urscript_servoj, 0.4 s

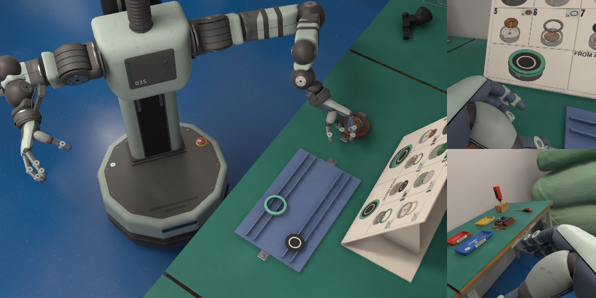R joints 158 93 73 140 73 12 24, 437 -302 999, 63 63 -45, 72 -69 5, 81, tips 13 -10 103, 18 89 104, 3 90 105, -11 90 102. L joints 124 88 73 124 77 42 30, 486 455 848, 72 -17 -68, -22 -97 0, 27, tips 13 -12 104, 12 -66 106, 6 -37 63, -8 -33 55. Torso joints 522. Base. Camera 1316 -151 2089, -58 18 -80, 31 95 -1
servoj([2.7619, 1.6316, 1.2692, 2.4514, 1.2815, 0.2017, 0.4124]) # right
rq_move(0) # right
set_thumb([0.013, -0.010, 0.103]) # right
set_index([0.018, 0.089, 0.104]) # right
set_middle([0.003, 0.090, 0.105]) # right
set_ring([-0.011, 0.090, 0.102]) # right
servoj([2.1572, 1.5301, 1.2698, 2.1595, 1.3476, 0.7343, 0.5322]) # left
rq_move(170) # left
set_thumb([0.013, -0.012, 0.104]) # left
set_index([0.012, -0.066, 0.106]) # left
set_middle([0.006, -0.037, 0.063]) # left
set_ring([-0.008, -0.033, 0.055]) # left
set_torso([0.522])
set_base([0.000, 0.000, 0.0000])

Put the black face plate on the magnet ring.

servoj([2.7637, 1.6330, 1.2711, 2.4528, 1.2833, 0.1995, 0.4128]) # right
servoj([2.0856, 1.1859, 1.2177, 2.0208, 1.2616, 0.7214, 0.6620]) # left
rq_move(169) # left
set_base([0.000, 0.000, 0.0002])
